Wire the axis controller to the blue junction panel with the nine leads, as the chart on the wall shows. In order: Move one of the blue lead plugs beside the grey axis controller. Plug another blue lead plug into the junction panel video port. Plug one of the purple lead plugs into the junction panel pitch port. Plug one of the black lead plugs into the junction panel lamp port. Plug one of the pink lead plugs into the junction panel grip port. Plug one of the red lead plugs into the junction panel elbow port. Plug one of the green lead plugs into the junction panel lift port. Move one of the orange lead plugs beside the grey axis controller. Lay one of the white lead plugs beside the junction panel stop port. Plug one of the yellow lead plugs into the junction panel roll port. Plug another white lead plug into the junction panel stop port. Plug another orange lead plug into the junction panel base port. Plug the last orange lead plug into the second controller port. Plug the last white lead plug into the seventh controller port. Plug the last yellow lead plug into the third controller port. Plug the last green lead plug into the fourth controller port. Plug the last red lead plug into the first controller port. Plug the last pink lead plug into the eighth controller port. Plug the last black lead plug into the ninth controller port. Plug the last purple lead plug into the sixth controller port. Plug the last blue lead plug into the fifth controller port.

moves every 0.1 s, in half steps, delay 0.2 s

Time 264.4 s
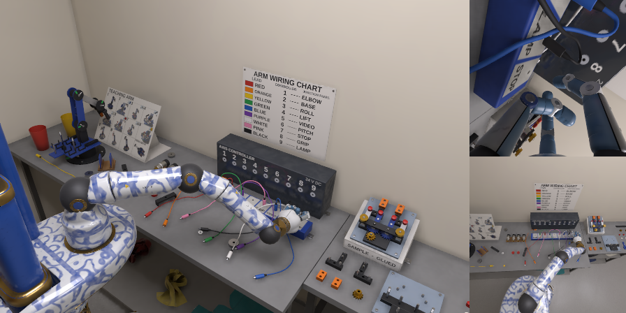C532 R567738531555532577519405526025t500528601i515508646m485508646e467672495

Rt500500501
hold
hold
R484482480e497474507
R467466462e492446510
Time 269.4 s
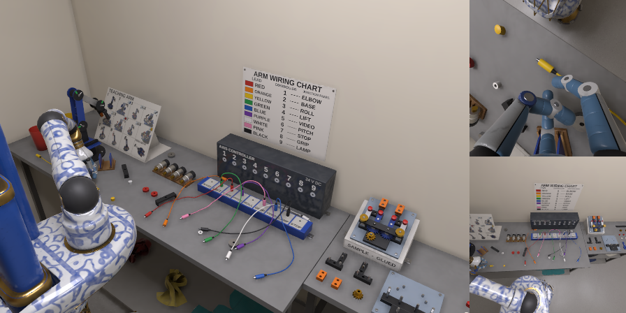C532 R339749600531593478424538553024t500528602i513508646m487508646e342652546

hold
R503516486
R504532473
R504534478500498500500
R505530489e491512497
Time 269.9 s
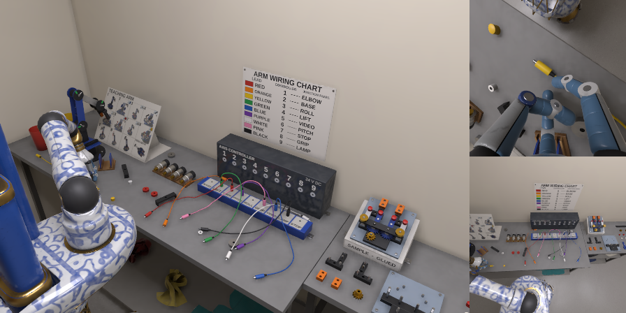C532 R339752598531593478424538554024t500528602i513508646m487508646e341651545

R503518498
R505514497i502503502m499503502
Ri504507505m497506505
Ri503509505m498508505
Ri504511505m497510505
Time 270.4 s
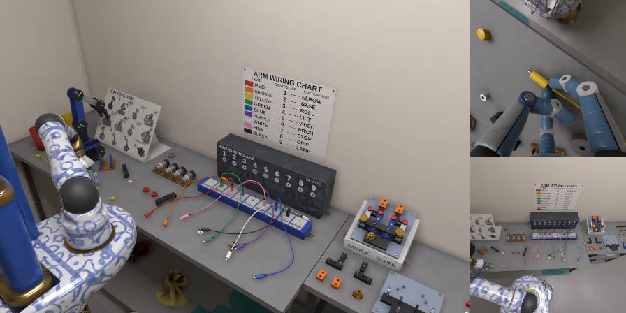C532 R340755596530593479424537553020t500528602i512505644m488505644e340652545

Rt500500499i495505503m504504503
Ri481492488m518492488
hold
Ri485495489m515495489
Ri486501493m513501493
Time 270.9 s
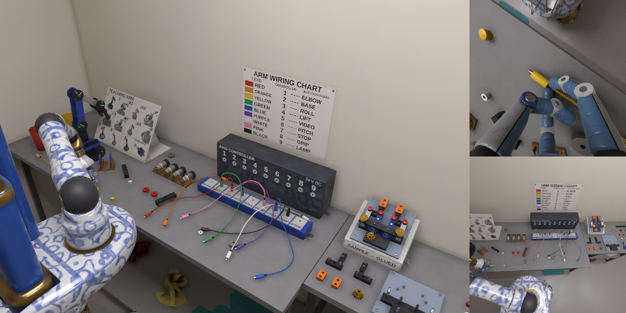C532 R340756596530593479424537553014t500528601i508502644m492502644e340653545

Rt500500501i487502494m513502494
Ri487502495m513502495
hold
hold
R500504500
hold
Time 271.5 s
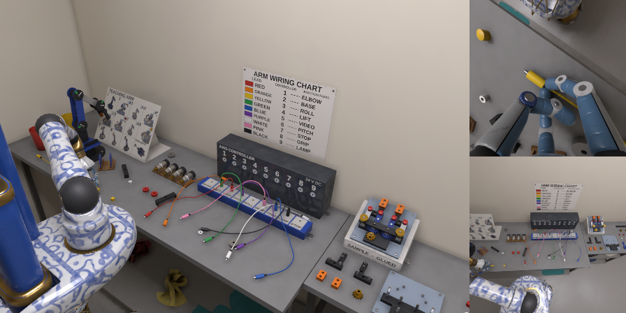C532 R340756596531593479424537553014t500528602i508500643m492500643e340653545

hold
R500484500
R500466500
R499458498i486498492m514498492
R499460498i485496490m515496490
R500476500i484495490m516495490
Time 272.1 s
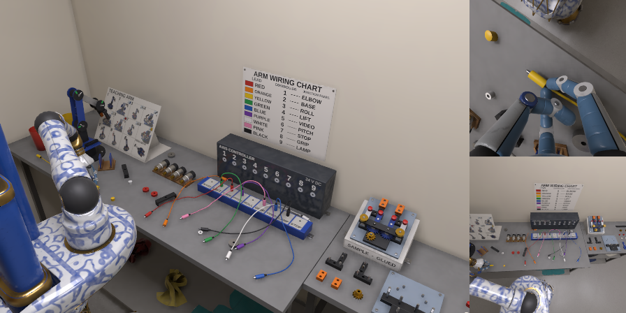C532 R340751596530593479424537553015t500528602i508502644m492502644e340648544

Ri484495489m516495490
Rm516496490
Ri483497490
hold
R502496499
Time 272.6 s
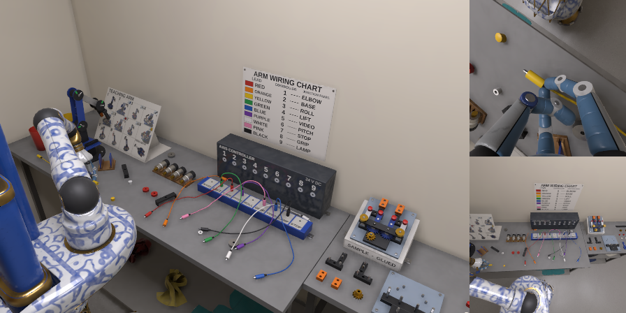C532 R340748596531593479424537553014t500528602i508498642m492498642e340647543

R502484499
R502464499
R502430496
R504398492
R506382491
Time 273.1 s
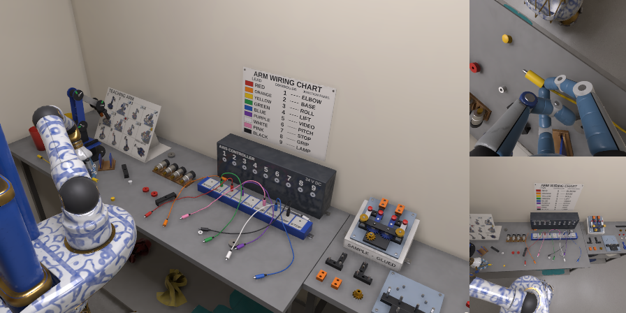C532 R340739596531593479424537553014t500528602i508498642m492498642e341641541

R506378491e512440468
R506376491499502498500e512446468
R504376492e518452469
R506378491503498501500e519452468
R504382492506496501500
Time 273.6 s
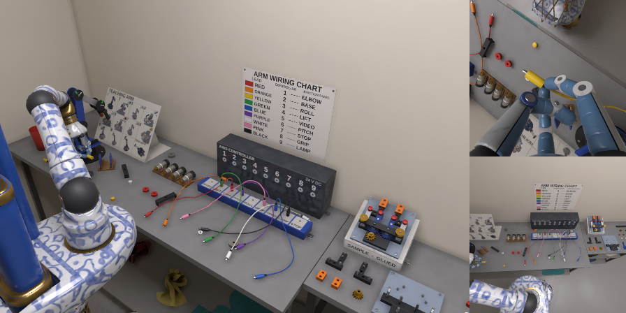C532 R342705593530593480424537553014t500528602i508498642m492498642e346624532

R506394491510494501500
R503410491512492499500
R501426490512492499500
R499438491510492501500
R499444491510492501500
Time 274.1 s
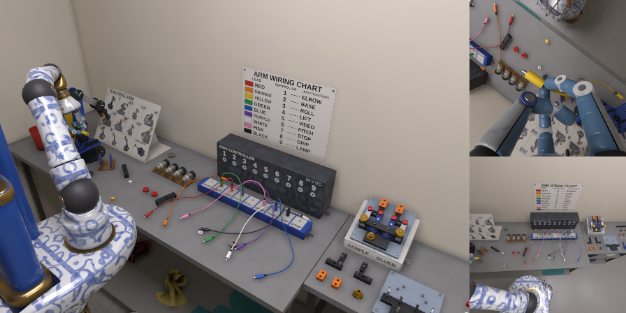C532 R343680591530595490420531552014t500528602i508498642m492498642e351613523

R502446492512492499500
R502448492510494501500
R500452493509494499500
R498460497509492499500
R494468499508492497500
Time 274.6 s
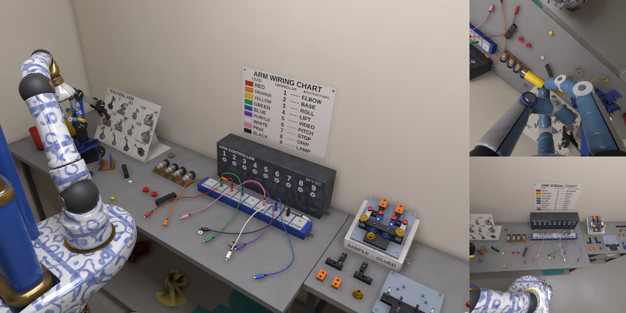C532 R343663589530595503416525549014t500528602i508498642m492498642e355604512

R494472499508492497500
R496474501508492497500
R497474499508494497500
R496476501507494496500
R496482501505492497500
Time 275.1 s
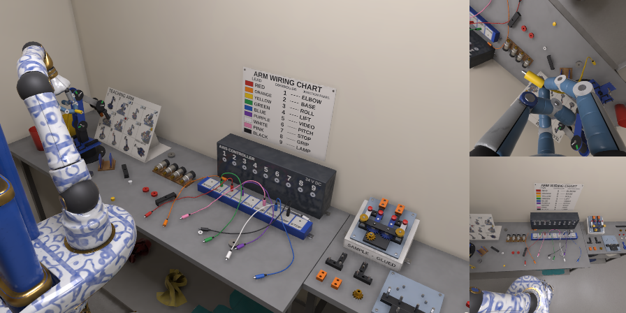C532 R342655589531594512413523544014t500528602i508498642m492498642e357602508

R498488501505494497500
hold
hold
hold
hold
